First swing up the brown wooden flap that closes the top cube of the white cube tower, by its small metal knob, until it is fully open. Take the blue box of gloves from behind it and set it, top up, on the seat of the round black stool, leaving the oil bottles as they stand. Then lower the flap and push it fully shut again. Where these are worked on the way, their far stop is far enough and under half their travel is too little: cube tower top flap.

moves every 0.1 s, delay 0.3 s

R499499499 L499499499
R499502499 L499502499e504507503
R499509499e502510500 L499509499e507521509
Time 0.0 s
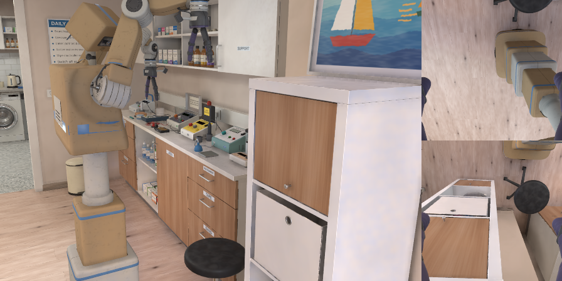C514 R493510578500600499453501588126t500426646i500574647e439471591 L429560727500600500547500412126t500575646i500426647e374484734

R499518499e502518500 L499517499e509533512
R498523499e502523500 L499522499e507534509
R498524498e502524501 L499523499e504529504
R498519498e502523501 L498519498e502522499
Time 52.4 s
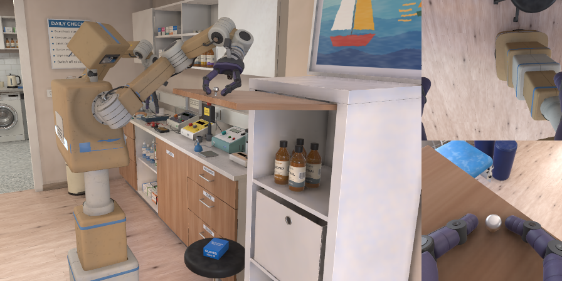C514 R507531523466556424407495538028t500477646i500522647e472509595 L429576727500600500547500412126t500575646i500426647e376504738

Rt500505500i500495500
Rt500505500i500495500
Rt500505500i500495500
Rt500505500i500495500
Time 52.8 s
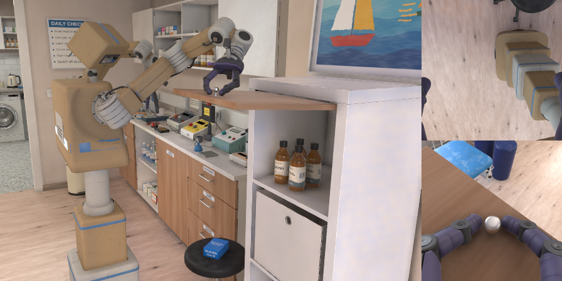C514 R506531523466556424408495538018t500483646i500517647e472509595 L429576727500600500547500412126t500575646i500426647e376504738

Rt500505500i500495500
Rt500501500i500495500
R497500499t500503498i500496498
R497504499501501498500t500508496i500488494
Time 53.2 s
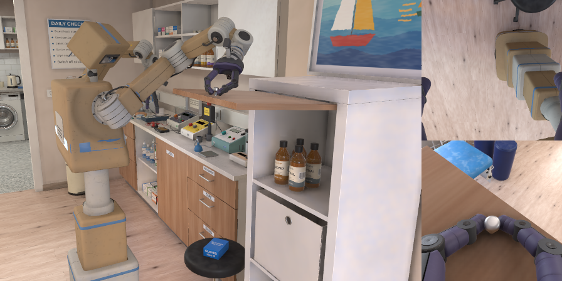C514 R506531523466555424407495538007t500488646i500512647e472509595 L429576727500600500547500412126t500575646i500426647e376504738

R497510498503502496500t500514493i500481490
R497520498506504492500t500516493i500480489
R496528499508505489500
R497534500510506487500t500513494i500480489
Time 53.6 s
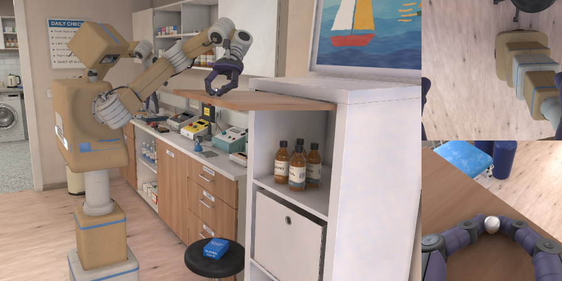C514 R506532523466556424408496538004t500489646i500509646e472509595 L429576727500600500547500412126t500575646i500426647e376504738

R499539501512507485500
R501541503513507484500
R504543504513506483500
R507544506512506484500
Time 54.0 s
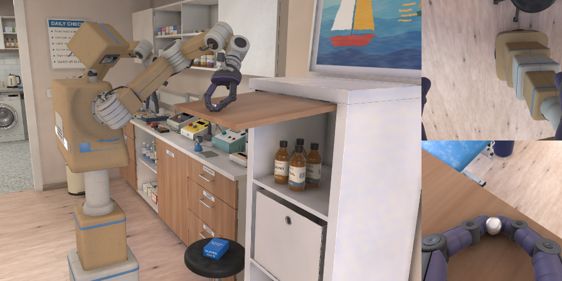C514 R506545522471570434411505545000t500492645i500509646e471508595 L429576726500600500547500412126t500575646i500426647e376504738

R510546508512506483500
R513546510512505483500
R515545512511503483500
R519545515511503482500
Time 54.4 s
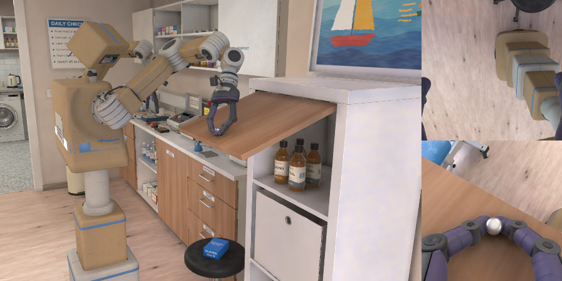C514 R508560523482583447417515553000t500493644i500508645e471507594 L429576726500600500547500412126t500575646i500426647e376504738

R522543516511502482500
R526541518511502483500
R528539520510502483500
R531535521510501483500
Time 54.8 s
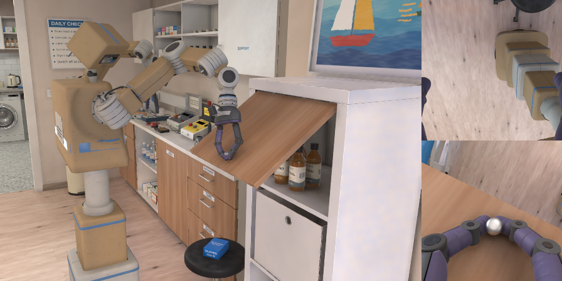C514 R517582527503593462426527561000t500493644i500508645e473509594 L429576726500600500547500412126t500575646i500426647e376504738

R533533523510501483500
R536530524511500483500
R538527525511500482500
R540523526511500482500
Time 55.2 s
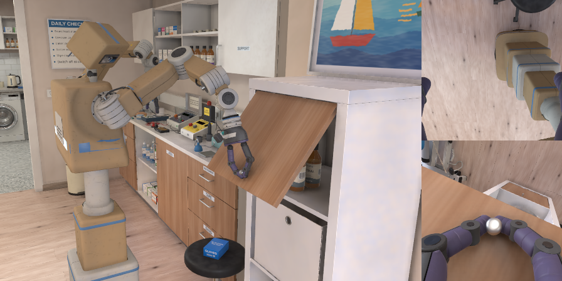C514 R529598534524594474435535567000t500493644i500508645e478514593 L429576726500600500547500412126t500575646i500426647e376504738

R541519527511500482500
R543515528511500481500
R544512528511500481500
R540507526510499483500
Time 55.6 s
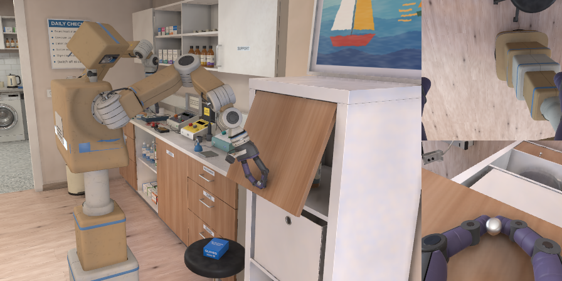C514 R545609543545588486444540573000t500493644i500508645e483521591 L429576726500600500547500412126t500575646i500426647e376504738

R534503523509499486500t500511496
R524499518507499489500 L498499500
R515498513504499493500
R507496509502499496500
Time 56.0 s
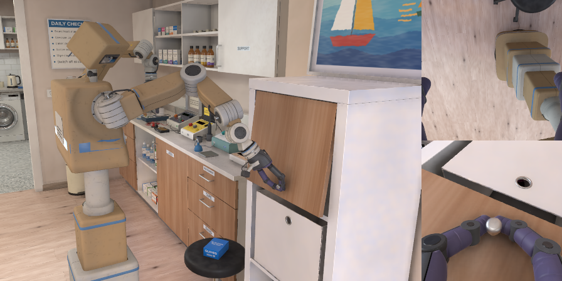C514 R562615552565576497454542578000t500493644i500508645e487528589 L429576726500600500547500412126t500575646i500426647e376504738

R503496506
hold
R501496505
Rt500508497i500485493
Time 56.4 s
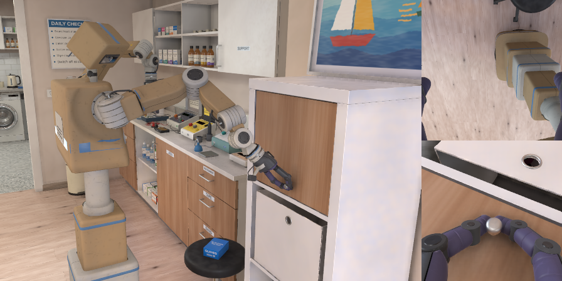C514 R568615555570571500458542580000t500493644i500508645e488531589 L429576726500600500547500412126t500575646i500426647e376504738

R498496504501499500500t500503499i500495498
R496495502500499501500t500499500i500501500
R495496502t500497500i500503500
Rt500495500i500505500
Rt500482500i500518500
R496496499500500500500t500474500i500530500
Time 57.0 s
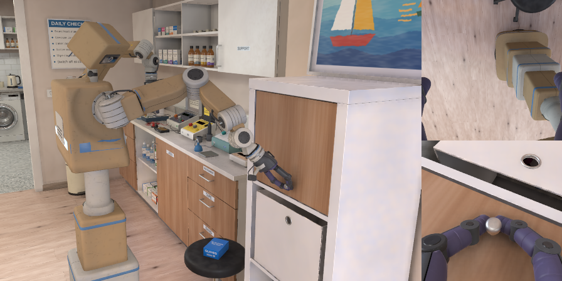C514 R568615555570572500457542580002t500491645i500509646e488531588 L430576726500600500547500412126t500575646i500426647e376504738

R491495496t500472499i500524500
R485493494t500486500i500514500
R475491491t500497500
R466489488t500502501
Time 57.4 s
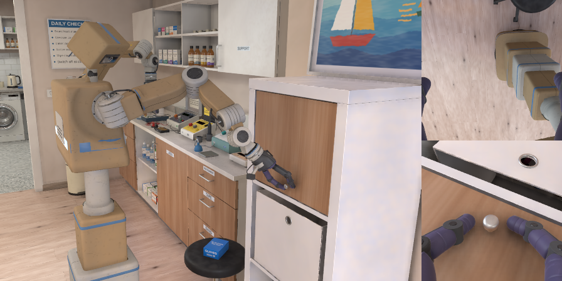C514 R566614555570572500457542580044t500469646i500529647e488531589 L429576726500600500547500412126t500575646i500426647e376504738

R462486486e494481494
R464487487
R470489489
R477493492
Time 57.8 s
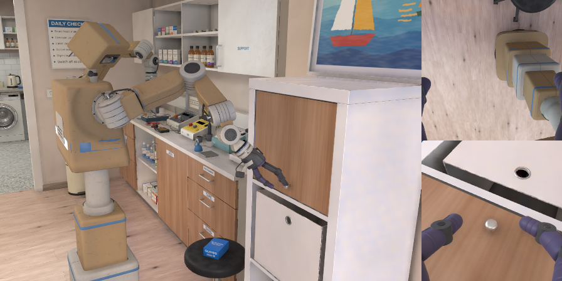C514 R556611551570572500457542580060t500461646i500537646e486526589 L429576726500600500547500412126t500575646i500426647e376504738

R487495495
hold
hold
hold
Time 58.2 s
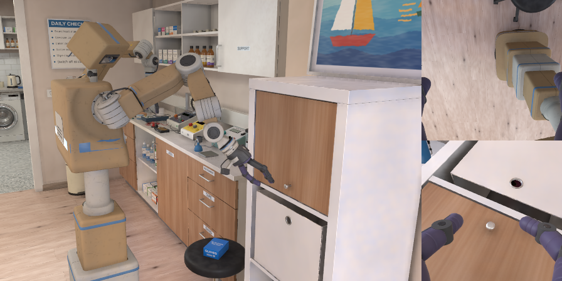C514 R545608547570572500457542580060t500461646i500537646e484520586 L429576726500600500547500412126t500575646i500426647e376504738

hold
hold
hold
R499498500
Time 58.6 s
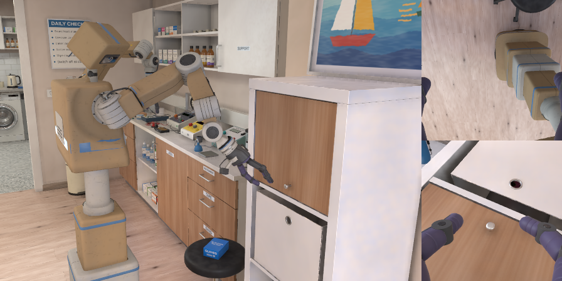C514 R545607547569572500456542580060t500461646i500537646e484519585 L429576726500600500547500412126t500575646i500426647e376504738

hold
hold
hold
hold
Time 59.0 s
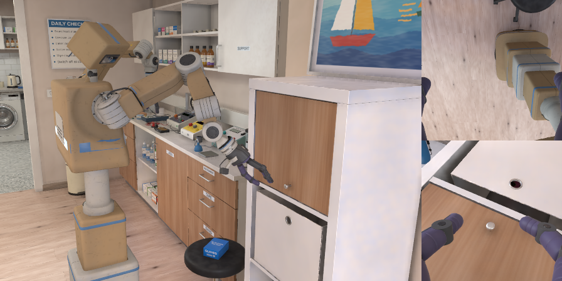C514 R545607547569572500456542580060t500461646i500537646e484519585 L429576726500600500547500412126t500575646i500426647e376504738

done
